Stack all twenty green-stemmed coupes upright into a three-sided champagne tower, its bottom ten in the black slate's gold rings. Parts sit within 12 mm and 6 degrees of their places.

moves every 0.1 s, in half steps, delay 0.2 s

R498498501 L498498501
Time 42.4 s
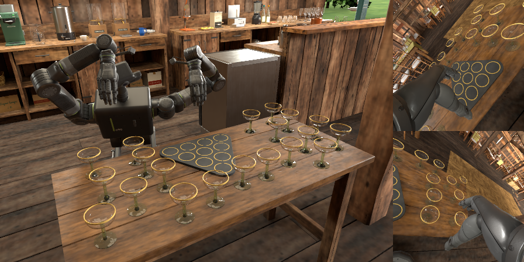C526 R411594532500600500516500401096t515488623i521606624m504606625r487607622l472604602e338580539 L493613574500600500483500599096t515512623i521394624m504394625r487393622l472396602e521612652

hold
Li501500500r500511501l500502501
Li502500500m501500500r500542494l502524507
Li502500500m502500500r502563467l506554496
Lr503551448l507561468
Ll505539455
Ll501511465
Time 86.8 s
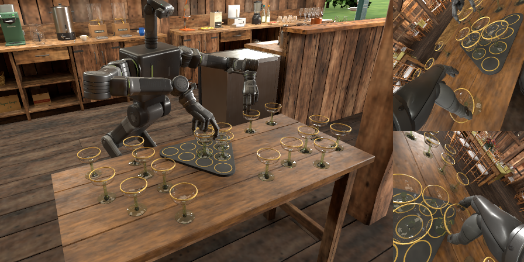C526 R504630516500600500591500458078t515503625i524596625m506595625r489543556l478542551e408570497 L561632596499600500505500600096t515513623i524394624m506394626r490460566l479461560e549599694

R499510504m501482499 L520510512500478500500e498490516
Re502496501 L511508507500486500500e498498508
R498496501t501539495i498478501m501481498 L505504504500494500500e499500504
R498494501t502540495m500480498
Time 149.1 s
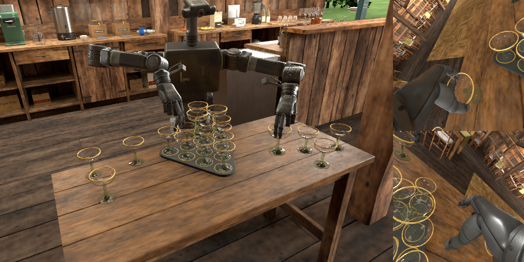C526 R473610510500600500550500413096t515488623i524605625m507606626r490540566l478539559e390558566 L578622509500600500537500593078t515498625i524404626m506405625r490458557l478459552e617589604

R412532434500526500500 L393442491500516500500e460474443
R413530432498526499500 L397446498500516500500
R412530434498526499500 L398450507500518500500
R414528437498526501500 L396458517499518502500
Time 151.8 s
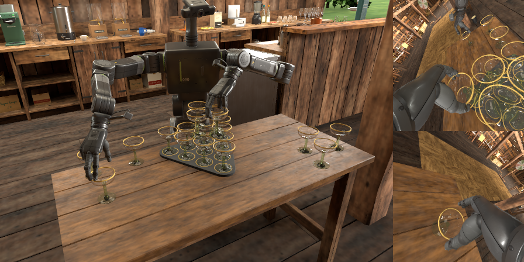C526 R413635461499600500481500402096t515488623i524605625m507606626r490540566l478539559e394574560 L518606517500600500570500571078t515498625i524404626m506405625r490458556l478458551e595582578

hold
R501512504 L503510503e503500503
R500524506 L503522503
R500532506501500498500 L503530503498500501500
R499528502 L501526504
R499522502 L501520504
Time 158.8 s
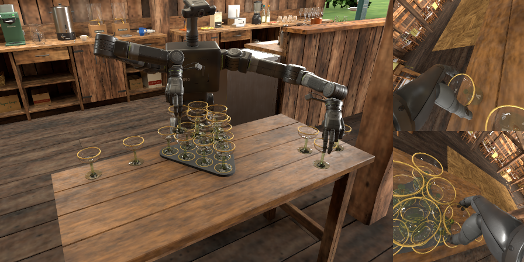C526 R477613541497600500502500400079t515502624i524596625m506595625r490543556l478542551e399548564 L631642514499600500527500596096t515512623i524394624m506394625r490460566l478461559e620594612

hold
hold
hold
R498500501t501521500i499489501m500490500 Lt500490502i500509502m500505500
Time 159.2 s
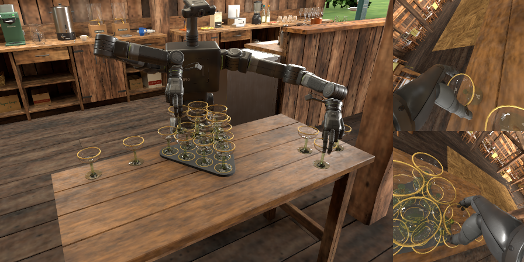C526 R477613541497600500502500400079t515502624i524596625m506595625r490543556l478542551e399548564 L630643514499600500527500596096t515512623i524394624m506394625r490460566l478461559e620594611

Rt500502500i500499500m500499500 Lt500484502i500515502m500510500
Rt500499500i500501500m500501500 Lt500485501i500514501m500512500
Rt500499500i500501500m500502500 Lt500499500i500503500m501512500
Rt500499500i500502500m500502500 Lt500487502i499505501m500504500r500500499
Rt500499500i500502500m500503500 Lt501468501i498513502m500509500r500500497l501499498
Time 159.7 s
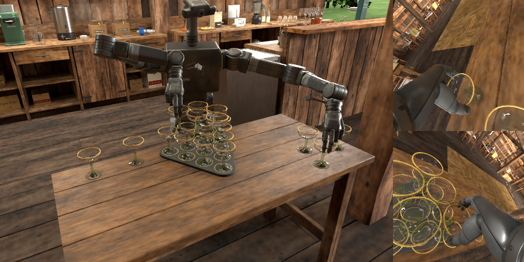C526 R477613541497600500502500400084t515499624i524598625m506597625r490543556l478542551e399548564 L630643514499600500527500596083t515503624i524405625m506405625r490460566l478461559e620594611

R499496504500502500500t500491500i500504501m500507500r500499502l500499501 Lt502452496i498521501m500516499l501499497
R499492502t501486498i500505500m500508500r500498506l501498505 Lt503457496i498523501m500518499r500500497
R498480501t501490498r500499504l500498504 L498492501t503458494i499526500m500522498r500500497l501500498
R496470501t500497499i500503499r500497504l501498506 L498488501r500500497l501500498
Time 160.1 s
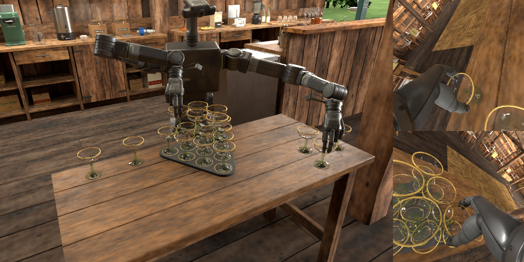C526 R477613542497600500502500400095t515493624i524602625m506602626r490542557l478542551e399548564 L630643514499600500527500596079t515498625i524403625m506404626r490460564l479461557e620594612

R492458500t500501500r500498504 L497478503501504498500r500500497l500500498
R483456495l501499504 L497468503501512498500
R459464484501502498500i500501500 L495450503498522499500r500499497l500500498
R435480474501504498500r500500502e438510535 L486438506500530500500
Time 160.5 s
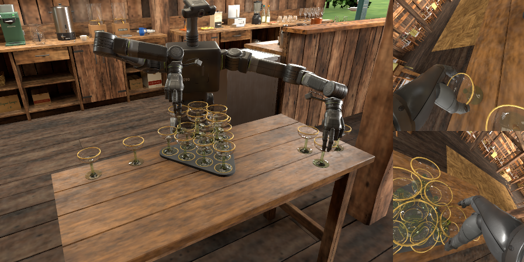C526 R476607541497600500502500400096t515487623i524605625m506606625r490539563l479539558e399546566 L630640514500600500528500596078t515498625i524405625m507405626r490460560l479460554e620593611

R415500464501506498500e429524540 L469422514500532500500
R405516459499508498500r500501501e431536541 L450414522501534498500t504458494r500499498l500499499
R402528458499510498500r500501501e428548542 L443412528500534500500
R398534457501510498500e433550546 L436412530500534500500e505468505
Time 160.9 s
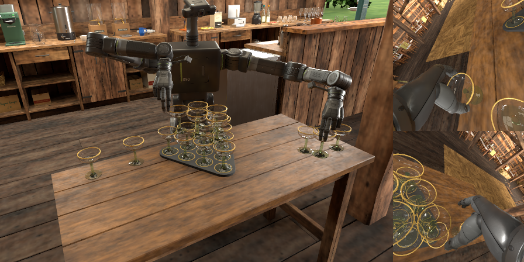C526 R463604535498600500499500400096t516488623i524606624m506606625r490539565l479539559e388547572 L627628516500600500547500588078t515498625i524405625m507405626r490459558l479460553e619590609

R398538457501510498500e440548546 L430424535502532501500t503458495r500499499l500499499e505476505
R398536455499510498500 L423436537502532501500e504482509
R398536455498510499500 L414450541502534501500t503459495m499520497r499499499l500499499
R396538455500510500500 L407454543500534500500
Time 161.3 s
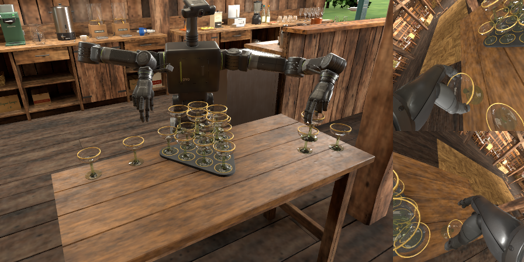C526 R444611526500600501492501400096t516488623i524606624m506606625r490540566l479539559e374557581 L614612521501600500566500575078t516498625i524405625m507405626r490458556l478459551e621584611

R400536458500510500500 L403456544499534502500
R398538457500510500500 L402456548499534502500
R396536455498510501500 L400456547502534501500
R398536455498510501500 L400456547502532501500t503460495i498523500m499519498r500499500
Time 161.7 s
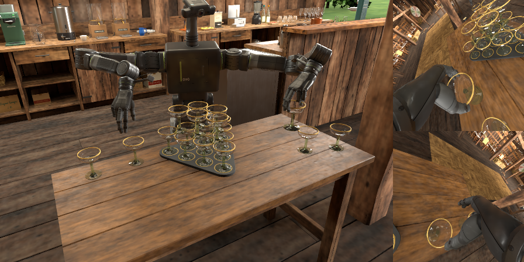C526 R424619516501600501485501401096t516488623i524606624m506606625r490540566l479539559e365565589 L595604530501600499582500558078t516498625i524405625m506406625r489458556l478458551e621583612

R398538455498510501500e487516515 L398458547501534502500
R400536456500510500500e493510511 L400458547501534502500
R411532463500510500500e497508503 L402458546499534502500t502461496i499523501m500518498
R426530469498510499500e501508498 L404458546500534500500e482484466
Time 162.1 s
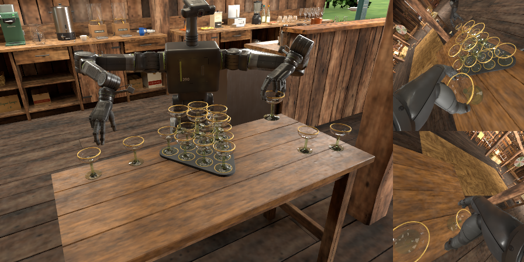C526 R403627507500600501479501402096t516488623i524606624m506606625r490540566l479539559e362570594 L575596538501600500593500537078t516498625i523405625m506406625r490457556l478458551e620582610

R448526477498510501500 L404458546500534500500t502462496i499522501m500517498
R465522484498508501500 L402456548502534501500
R479516492500506500500 L402458548502532501500t501462496i499523501m499518498
R488510497 L404460546501532502500
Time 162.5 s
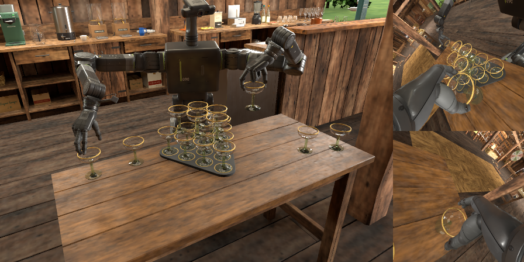C526 R389633500500600501472501404096t516488623i524606624m506606625r490540566l479539559e362572594 L556588547501600499599499514078t516498625i524405625m506405625r490457556l478458551e617579603

R496504499 L406466547499534502500e459480447
L411476546500534500500e456480448
L418488542500532500500e457490453
R501494502 L425498537502532501500e455496454
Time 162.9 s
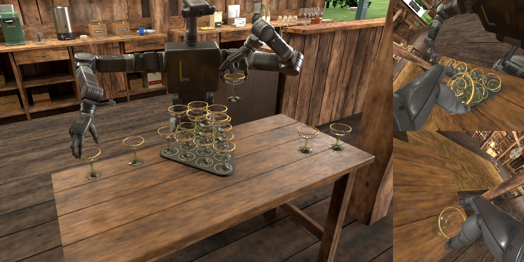C526 R387636499501600501470501405096t516488623i524606624m506606625r490540566l479539559e362573594 L536581556501600499600499491078t516498625i524405625m506405625r490457556l478458551e609575592

L440504531501530502500e459500462
L454506525501526502500
L470504519499518502500
L482504512500510500500
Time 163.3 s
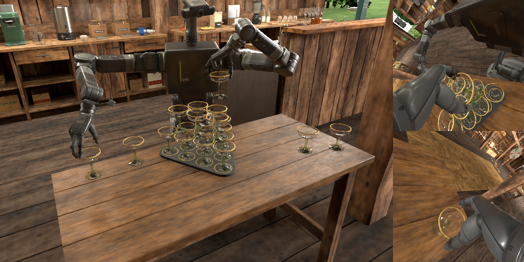C526 R387636499501600501470501405096t516488623i524606624m506606625r490540566l479539559e362573594 L522581562501600500595499470078t516498625i524405625m506405625r490457556l478458551e601574583

hold
hold
hold
hold
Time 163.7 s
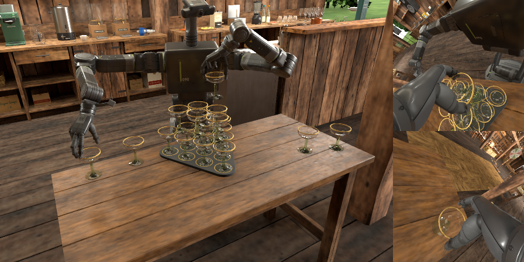C526 R387636499501600501470501405096t516488623i524606624m506606625r490540566l479539559e362573594 L518582564501600500593499464078t516498625i524405625m506405625r490457556l478458551e597574580

hold
R503496503 L503498503
L505498504
R504496501
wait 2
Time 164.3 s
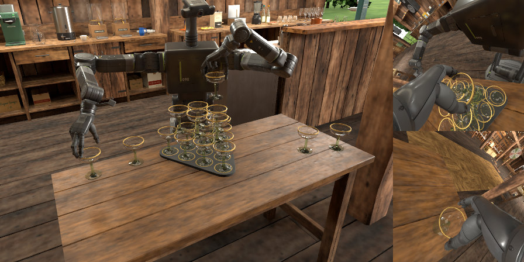C526 R387636499501600501470501405096t516488623i524606624m506606625r490540566l479539559e362573594 L518582564501600500593500464078t516498625i524405625m506405625r490457556l478458551e598574580

R501496502
hold
R501498502 L501500502
R501510502498500501500 L503510503499500502500
R501522502 L505524504
R501526502 L505544504497500503500
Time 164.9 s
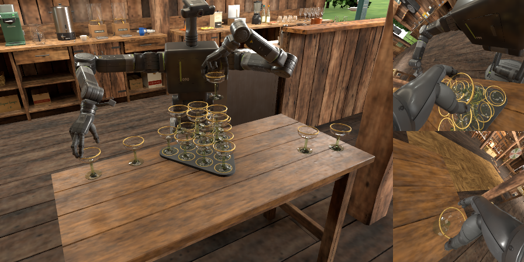C526 R387636499501600501470501405096t516488623i524606624m506606625r490540566l479539559e362573593 L518582564501600500593500464078t516498625i524405625m506405625r490457556l478458551e598574580

R502522501 L505560504
R502516501 L503578503t500462496m500518498
R502510501 L503586503e516544517
R501504502 L501582502e517540519
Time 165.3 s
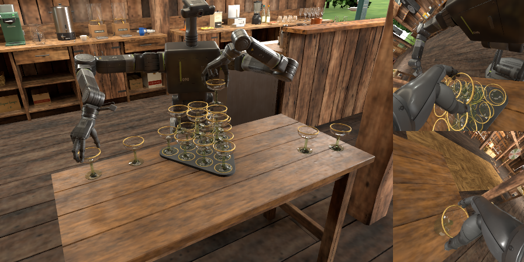C526 R387641499500600500470500405096t516488623i524606624m506606625r490540566l479539559e362574593 L519592564499600499593501464078t516498625i524405625m506405625r490457556l478458551e600580582

L501570502e514534516
R501496502 L501552502
L501542502t503462496i499524501
L501524502
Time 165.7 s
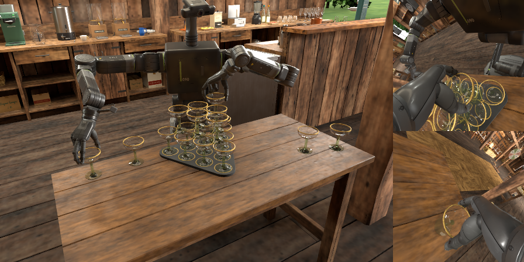C526 R387643499500600500470500405096t516488623i524606624m506606625r490540566l479539559e362574593 L519608564499600499593501464078t514498624i524405625m506405625r490457556l478458551e603588586

L501512502
L503502503t504461496m499519498
hold
hold
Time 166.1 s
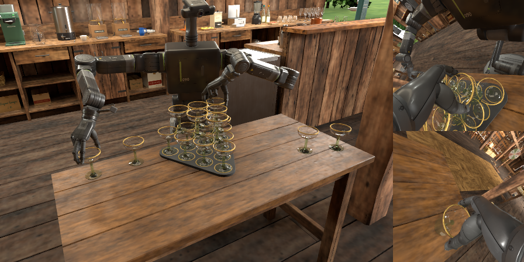C526 R387642499500600500470500405096t516488623i524606624m506606625r490540566l479539559e362574593 L519613564499600499593501464078t514498624i524405625m506405625r490457556l478458551e604592587

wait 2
Rt499512502i500492501m500494500 L501502502t502480500i499512501m500510499
Rt499516502i500486501m500489500 Lt499500500i500501500m500501500
Rt500509501i500486500m500488500 L501500502500500500500t500501500i500499500m500499500
Rt501500500i500501500m500489500 Lt500501500i500498500m500498500
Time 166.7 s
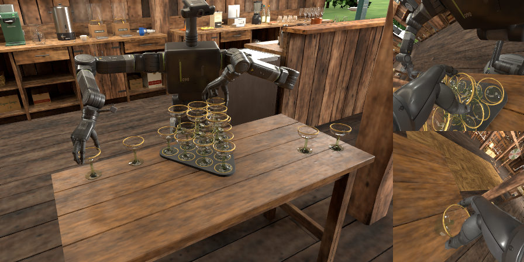C526 R387642499500600500470500405088t515497624i524597626m506601625r490540566l479539559e362574593 L519613564499600499593501464080t515499624i524404625m506405625r490457556l478458551e604592587

Rt501516501i499495501m500496500r500500499l500501499 Lt501500500i500498500m500498500
Rt501535499i498486502m500491500r500500497l500500498 Lt500501500i500498500m500497500
Rt502548495i498478501m500484499l501500497 L501496502t501509499i500493499m500492500r500502503l501501503
Rt502544495i498477501m500481499r500500497l501500497 L501492502t501513498i500493499m500492500r500503504l500501503
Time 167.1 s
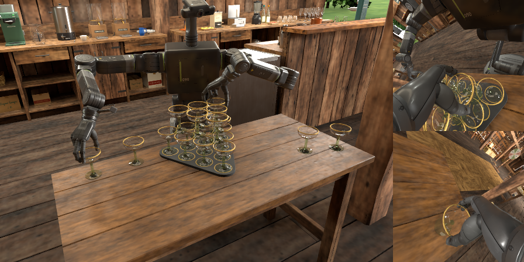C526 R387643499500600500470500405082t515499624i524596625m506595625r490540565l479539559e362575593 L519613564499600499593501464085t514502624i524401625m506403625r490457556l478458551e604592587

R501494502t503544493i498473500m500477497r500500497 L501482502t501510498m500494500r500502507l501502506
R501488502r500500497l500500498 L504470501t500503500l500501504
R502478501499498502500r500500497l500500498 L508458500r500501503l500500503
R504466501499494502500 L516452500500498500500r500500502l500500502
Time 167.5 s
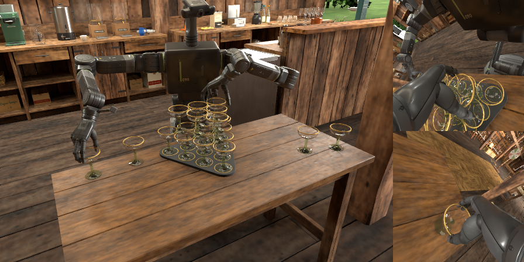C526 R387642499500600500470500405078t515503625i524596625m506596625r490540561l479539556e362575593 L519611564499600499593501464096t515513622i524394624m506394625r490460562l478460555e604591587

R509450505500488500500i498475500r500501497l500501498 L542458499500492500500r500500502
R516436509500484500500t503542494m500479498l500501498 L570472494500486500500
R537424516500482500500t503540495i498477500m500480498 L595486493502478501500r500500502l501500501e558490568
R560418525500482500500t503538495r499501498l500501499 L606496492502470501500
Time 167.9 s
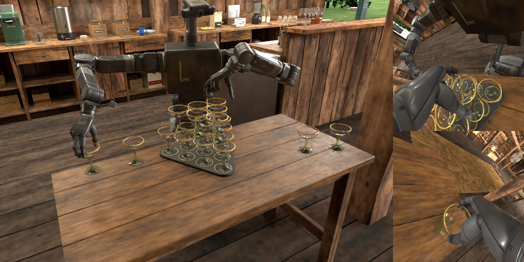C526 R388635499500600500475500403078t515502624i524595625m506596625r491541558l479540553e362574594 L524603563499600499594501467096t515512623i524394624m506394625r490460565l478460558e605587587

R573414530500482500500t502537496i498478501m500481499l500501499 L610502491501466498500
R578414532500482500500t502536496r499501499e504474501 L608510491501464498500l500501501
R583416531500482500500t502535497i498480501m500483499r500502499l500501499e508468494 L609518489501464498500
R586422534500482500500t502534497 L609524489502464499500
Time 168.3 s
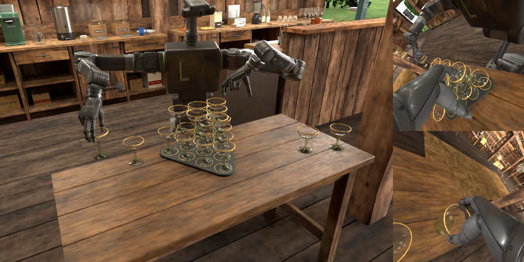C526 R400620504500600499488499401079t515502624i525595625m506596625r490542556l478541552e361571596 L545603562499600500599501487096t515512623i524394624m506394625r490460566l479460559e617586603

R592430536502482501500 L610528491501466498500
R595434539502482501500 L612528492500466500500
R597438539500482500500 L610528491500466500500
R597438539500482500500 L608526491500464500500
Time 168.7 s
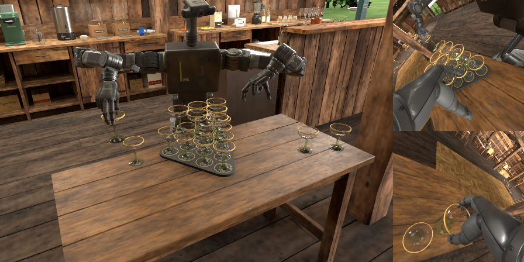C526 R417605511499600500500500400079t515502624i524595625m506596626r490543556l478542551e363565594 L567608560500600500599500512096t515512623i524394624m506394625r490460566l478461560e624586621

R597436539500482500500e531454471 L608526491501464498500
R597436539501482498500e537448471 L608528491501466498500
R597436539501482498500e541446472 L610528491499466498500
R597440539502482501500 L610530491499464498500
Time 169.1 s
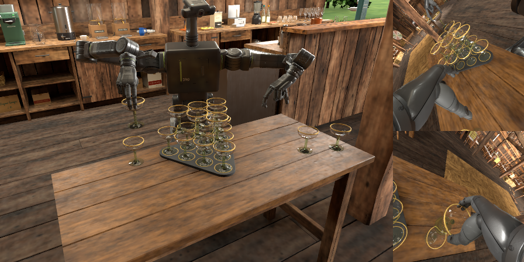C526 R437593519499600499512499401079t515502624i524596625m506596626r490543556l478542551e368557589 L589614558499600501593501536096t515512623i524394624m506394625r490460566l478461560e627584635

R597444539500482500500 L609528489501464498500
R597450539500482500500 L609528489500466500500
R599462540501482498500e556454472 L609526489500466500500
R601472540501482498500e562454471 L607526490499464498500
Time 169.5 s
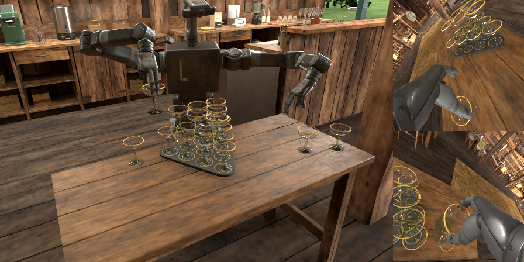C526 R456581527499600499525499403079t515502624i524596625m506596626r490543556l478542551e377547583 L612620556499600501582500557096t515512623i524394624m506394625r490460566l478461560e627582642

R606478544501482498500e569456469 L607526490499464498500
R604482543500482500500e571462470 L607526490501466498500
R591490538500482500500e563472474 L607528488501466498500
R571498530501482498500e550484478 L605528489501464498500
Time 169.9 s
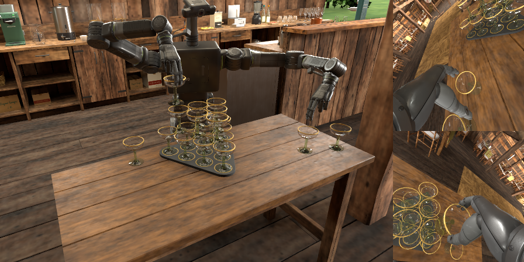C526 R478576535499600499537500407079t515502624i524596625m506596626r490543556l478542551e389538577 L634626554499600500565501576096t515512623i524394624m506394625r490460566l478461560e627582643

R544506520501484498500 L594524491499464498500
R522514512501486498500 L579520493499466498500
R507518506500490500500 L555518495501468498500
R501514502 L536516496501472498500
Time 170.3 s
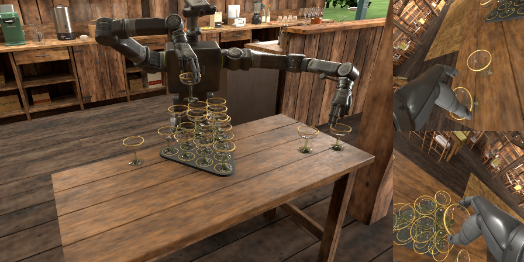C526 R491576541499600499547500412079t515502624i524596625m506596626r490543556l478542551e400534573 L655632552499600500545500589096t515512623i524394624m506394625r490460566l478461560e627585637

L521514498501482498500
R499500502 L513510499499490498500
Rt503534497 L504504501498496499500
hold
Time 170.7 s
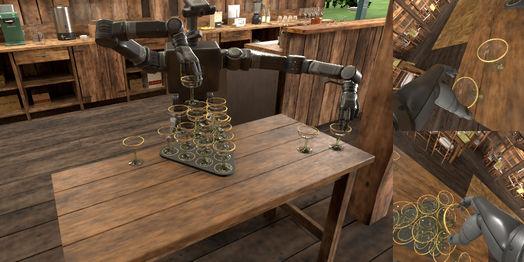C526 R492579541499600499550500414079t515502624i524596625m506596626r490543556l478542551e400535571 L662636551499600501530499595096t515512623i524394624m506394625r490460566l478461560e627586635

hold
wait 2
L498496501
R495498503 L494496500
R493498502 L494494500
